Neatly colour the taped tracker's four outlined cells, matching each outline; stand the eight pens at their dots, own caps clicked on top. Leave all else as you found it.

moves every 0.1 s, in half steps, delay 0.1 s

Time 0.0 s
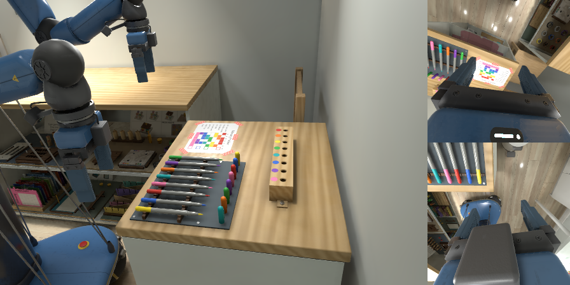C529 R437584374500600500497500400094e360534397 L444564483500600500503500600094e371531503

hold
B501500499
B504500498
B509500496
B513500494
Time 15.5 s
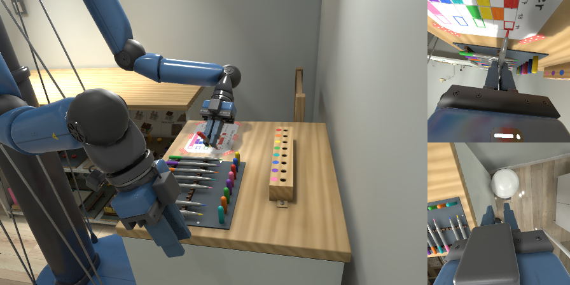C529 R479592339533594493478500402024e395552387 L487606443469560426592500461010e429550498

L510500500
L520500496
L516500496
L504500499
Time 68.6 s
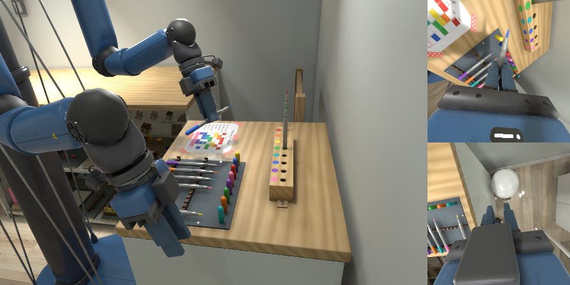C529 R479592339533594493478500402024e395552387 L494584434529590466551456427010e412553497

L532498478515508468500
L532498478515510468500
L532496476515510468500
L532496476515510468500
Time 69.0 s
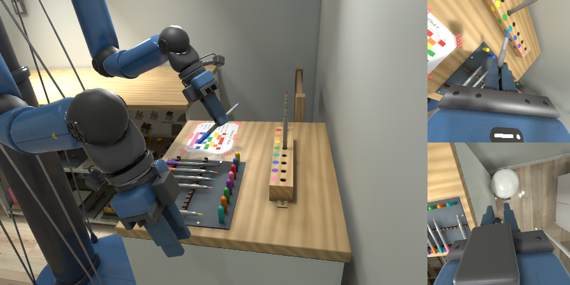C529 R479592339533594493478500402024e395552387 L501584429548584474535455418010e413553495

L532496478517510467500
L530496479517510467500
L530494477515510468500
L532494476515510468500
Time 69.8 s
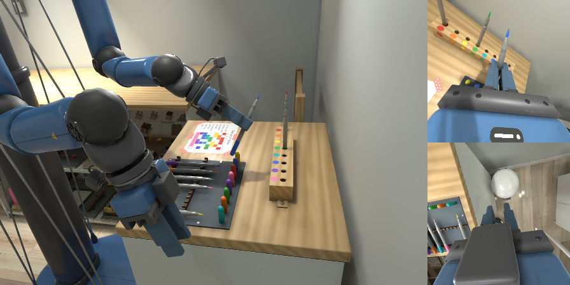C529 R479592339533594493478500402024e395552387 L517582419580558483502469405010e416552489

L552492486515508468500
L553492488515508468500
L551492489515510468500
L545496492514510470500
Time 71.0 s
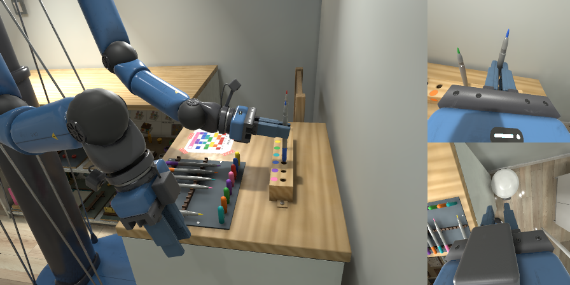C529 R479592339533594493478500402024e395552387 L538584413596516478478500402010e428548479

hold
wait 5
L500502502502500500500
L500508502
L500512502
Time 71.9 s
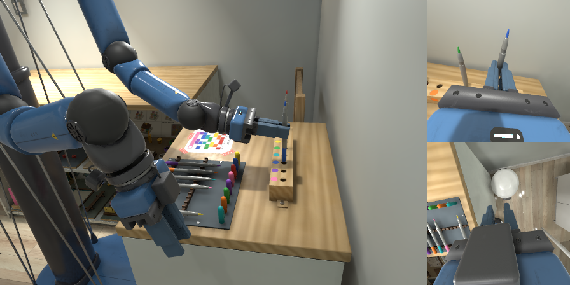C529 R479592339533594493478500402024e395552387 L538584414596516478478500402010e427548479

L500516500
L500512500
L500508500
hold
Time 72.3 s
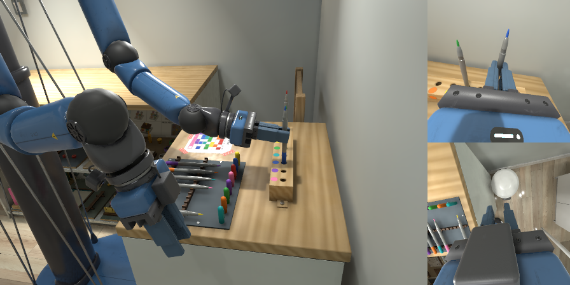C529 R479592339533594493478500402024e395552387 L538587414596516478478501402010e428548478

hold
hold
hold
L500508500
L500518500
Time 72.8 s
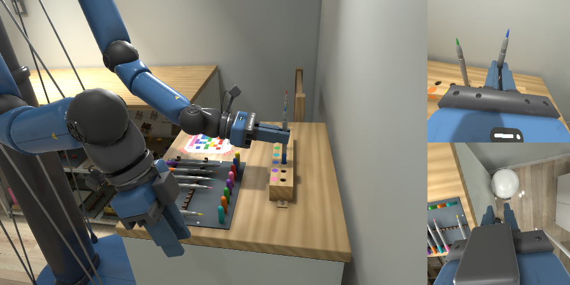C529 R479592339533594493478500402024e395552387 L538588414596516478478501402010e429547478

L500524500
L500528500
L500522500
L500510500500500500512
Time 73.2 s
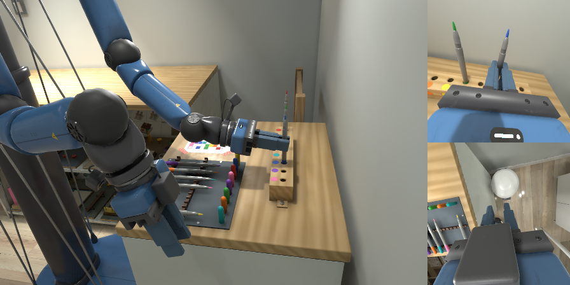C529 R479592339533594493478500402024e395552387 L538594414596516478478501402010e431546476

L498504500
hold
hold
hold
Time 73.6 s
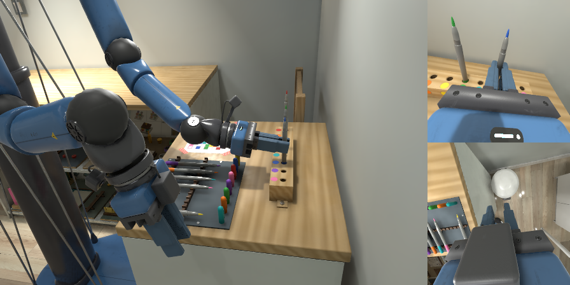C529 R479592339533594493478500402024e395552387 L538594414596516478478501402017e432546475

hold
hold
hold
hold
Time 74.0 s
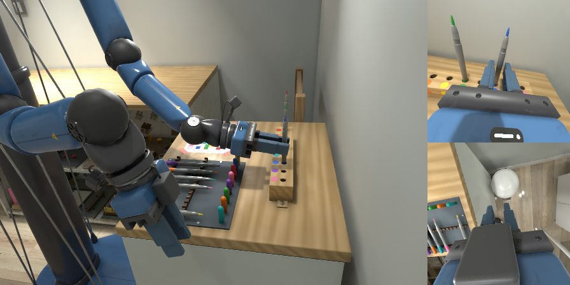C529 R479592339533594493478500402024e395552387 L538595414596516478478501402022e432546475

hold
L500498502
hold
hold
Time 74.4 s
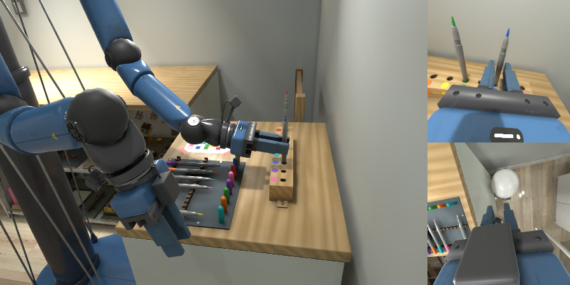C529 R479592339533594493478500402024e395552387 L538594414596516478478501402022e431546475

hold
hold
L490498502500500502500
L480496504501500504500
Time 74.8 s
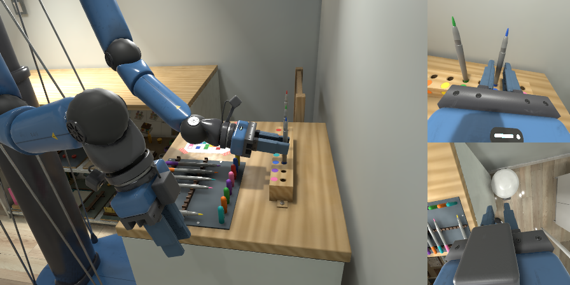C529 R479592339533594493478500402024e395552387 L538594414596517479478501402022e431546476

L467494508503500512500
L456490512505500521500
L449490511506500525500
L447492510507500529500
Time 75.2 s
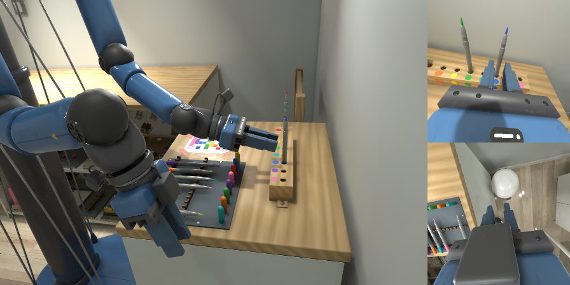C529 R479592339533594493478500402024e395552387 L530593416594528479478501402022e424550482

L444496508508500535500
L443500501508500537500
L443504492510500537500
L442508489511500539500
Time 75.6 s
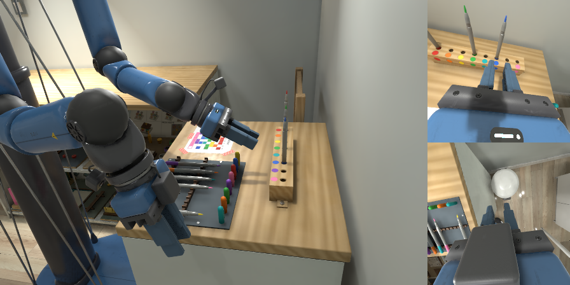C529 R479592339533594493478500402024e395552387 L517592417583552482478500402022e417552488

L442510487509500539500
L441508485509500539500
L441508485509500539500
L441506483508500537500
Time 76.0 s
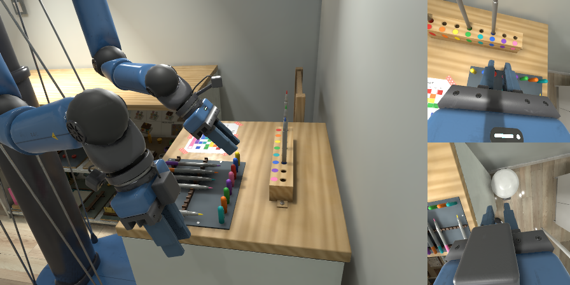C529 R479592339533594493478500402024e395552387 L504594414564575486477501403022e417552486

L439506485508500537500
L439504485509500539500
L441504485511498539500
L442508487510498537500
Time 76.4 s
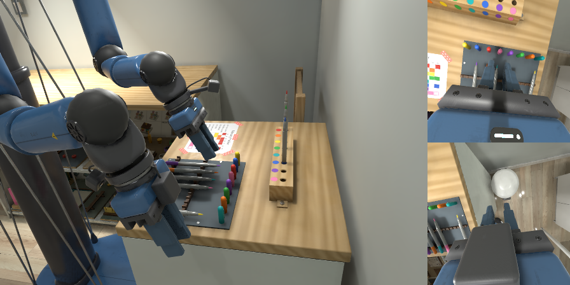C529 R479592339533594493478500402024e395552387 L490595410540591491477500403022e420550481

L442512489508500537500
L446520488509500539500
L455528490508498537500
L461532492508498535500
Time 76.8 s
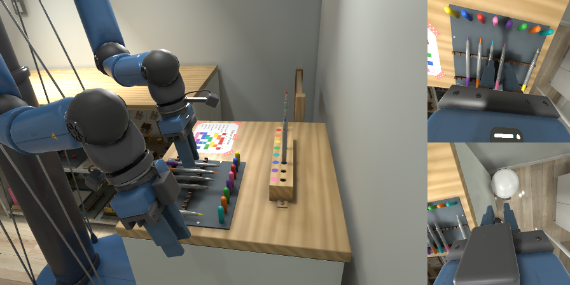C529 R479592339533594493478500402024e395552387 L478598407513599497477500403022e424548475

L470530496507500531500
L481522498506500525500
L487516499504500518500
L494508499502500510500
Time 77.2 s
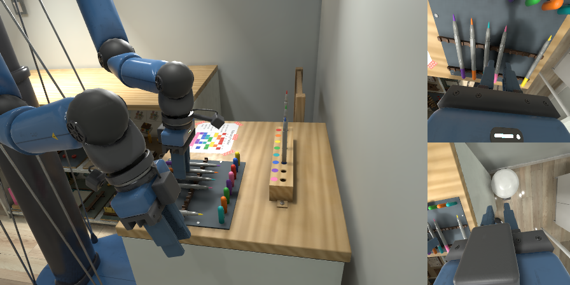C529 R479592339533594493478500402024e395552387 L472604406491600502477500403022e429544469

L498504500
hold
hold
hold
hold
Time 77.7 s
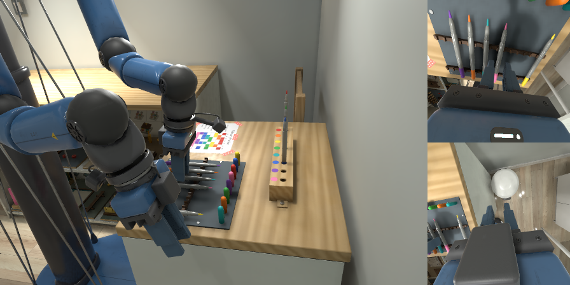C529 R479592339533594493478500402024e395552387 L472605406488599503477500403022e430544468

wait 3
L500512500
L500526500
L500536500
L500542500
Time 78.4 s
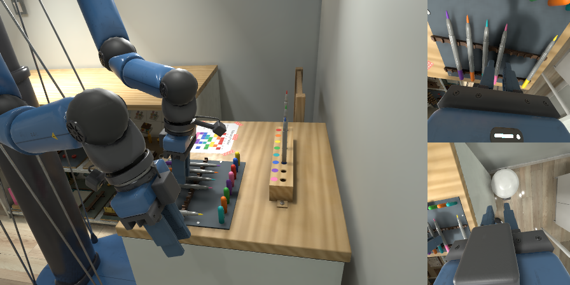C529 R479592339533594493478500402024e395552387 L472608406488599503477500403022e430543468

L500532500
L500516500
hold
hold
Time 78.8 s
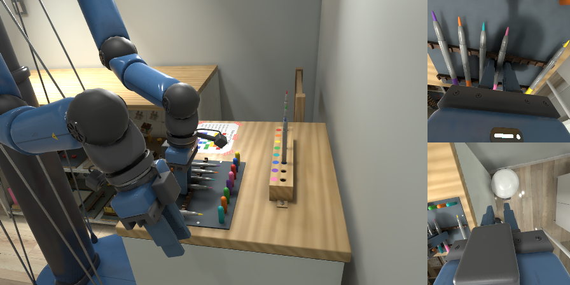C529 R479592339533594493478500402024e395552387 L472615406488599503477500403022e431543467

L500500500500500500478
hold
hold
hold
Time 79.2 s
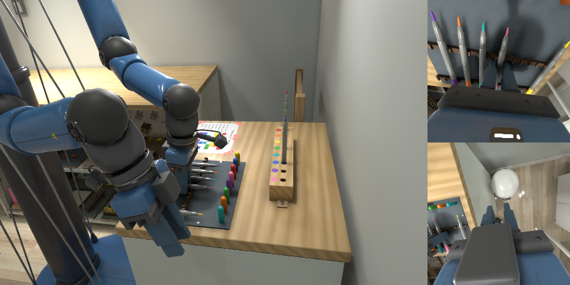C529 R479592339533594493478500402024e395552387 L472615406488599503477500403011e431543467

hold
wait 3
L500492500
L500482500498498502500
L498466500497490507500
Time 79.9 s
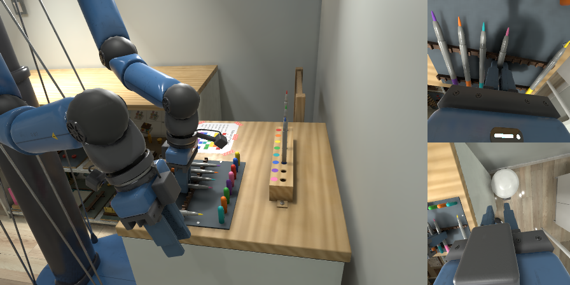C529 R479592339533594493478500402024e395552387 L472615406489599503477500403010e431543467

L496450501494480512500
L494446501491474516500
L495452505492470518500
L494464512492468518500
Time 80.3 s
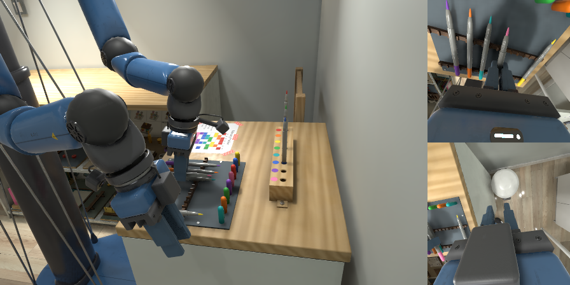C529 R479592339533594493478500402024e395552387 L471607406482598498488496401010e431544470

L492476520490468519500
L491486533490470521500
L491494541490470521500
L490498547492470518500
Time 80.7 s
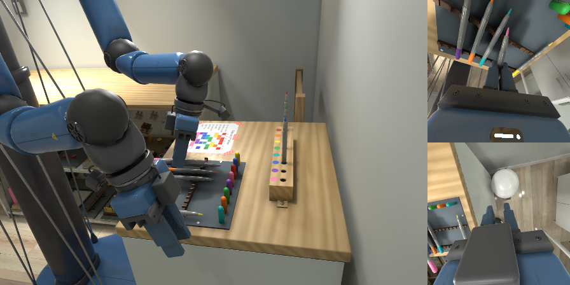C529 R479592339533594493478500402024e395552387 L470599411469594483516488402010e431546476

L489498550492468518500
L489498552492468518500
L492498553490470519500
L491496551490470519500
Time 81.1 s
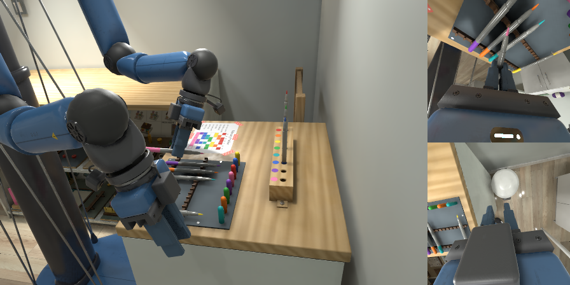C529 R479592339533594493478500402024e395552387 L468599422462587469541485410010e425550487

L491498551492468518500
L492498553492468518500
L493498551490470519500
L493498549490470519500
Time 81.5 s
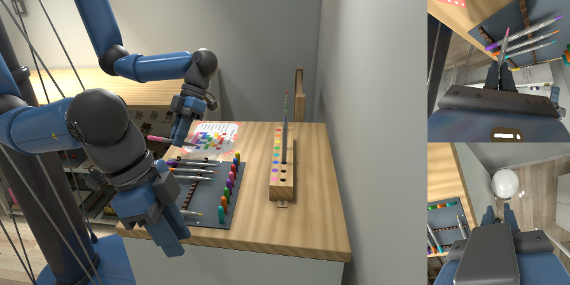C529 R479592339533594493478500402024e395552387 L466598433460579453564487424010e417553496

L494500546492470518500
L495508542492470518500
L495516534492470518500
L497518525493472516500
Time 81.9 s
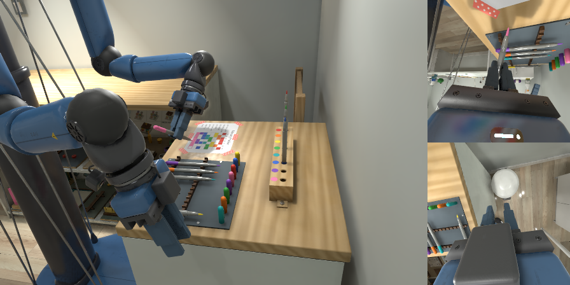C529 R479592339533594493478500402024e395552387 L464598444463569438581492442010e409554500

L500520516493476514500
L500518510494482510500
L499512504497488507500
L500506502
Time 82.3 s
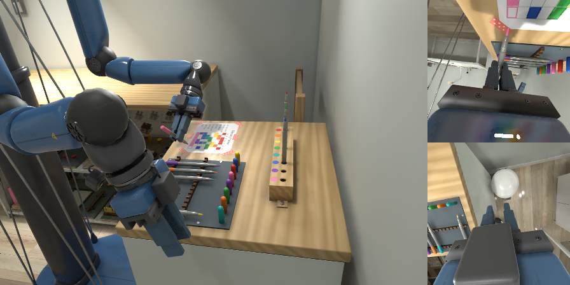C529 R479592339533594493478500402024e395552387 L464602448467562428590498457010e405554501

L500504500500498502500
hold
hold
hold
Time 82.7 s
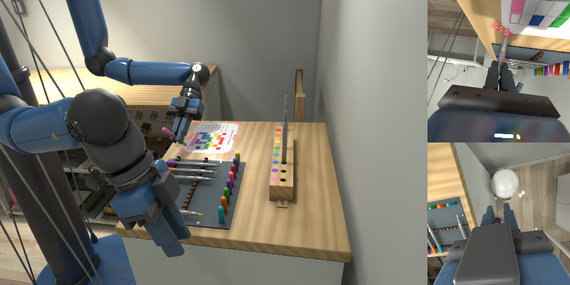C529 R479592339533594493478500402024e395552387 L464604448469561427592500461010e404554501

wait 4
L502506500
L502510502
L502510502
L502506500
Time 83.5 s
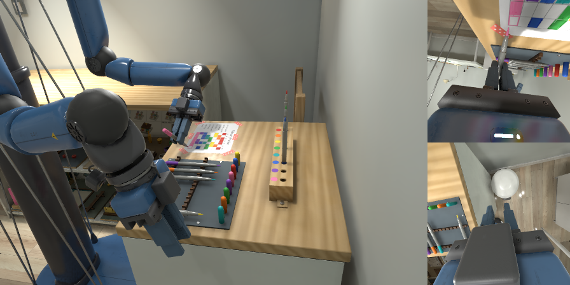C529 R479592339533594493478500402024e395552387 L465605448469561427592500461010e405554501

L510502498
L516500496
L512500497
hold
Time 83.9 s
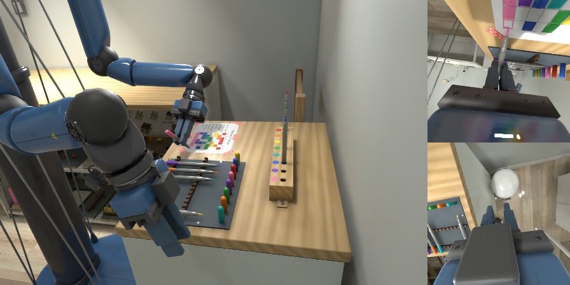C529 R479592339533594493478500402024e395552387 L466606448469561427592500461010e407554501

L492500502
L482500504
L484500504
L494500501
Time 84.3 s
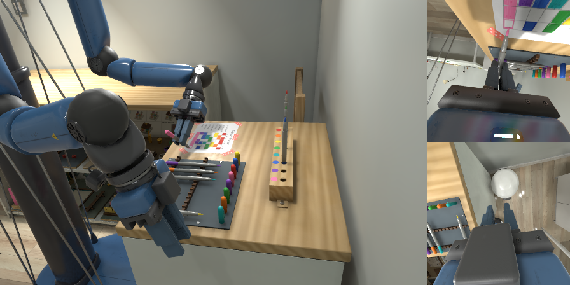C529 R479592339533594493478500402024e395552387 L465606448469561427592500461010e406554501

L510500498498500500500
L520500498
hold
hold
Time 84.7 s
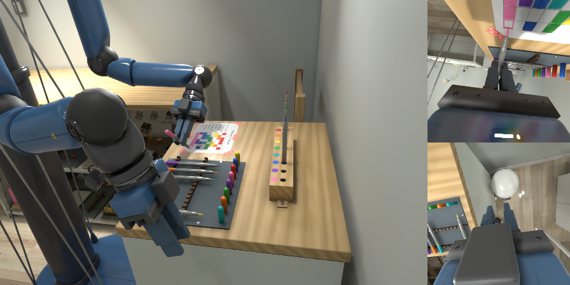C529 R479592339533594493478500402024e395552387 L466606448469560426592500461010e407554501

L490502502
L482502504
L484502504
L494500501
